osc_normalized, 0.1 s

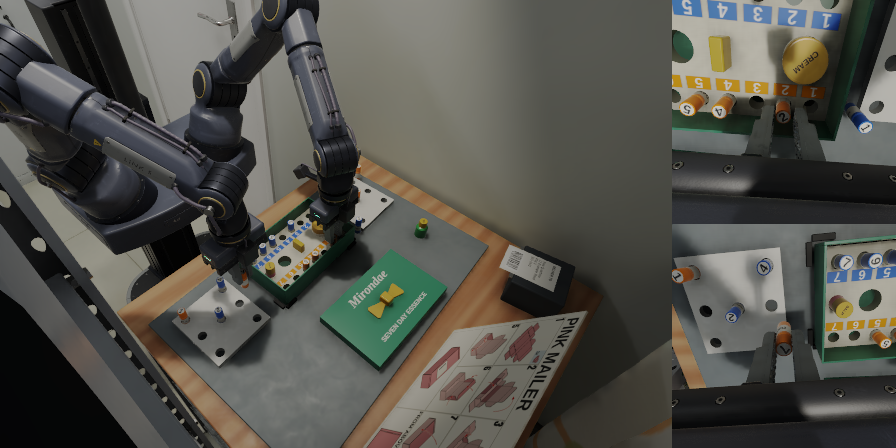R 486 -121 120, 0 1 -100, 0 100 1, 15. L 528 108 72, 1 0 -100, 0 100 0, 19. Base. Camera 902 -371 784, -41 53 -75, 77 64 3

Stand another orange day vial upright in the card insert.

[0.053, 0.090, 0.008, 0.000, 0.000, 0.000, 0.80, 0.005, 0.057, 0.041, 0.000, 0.000, 0.000, 0.48, 0.000, 0.000, 0.000]
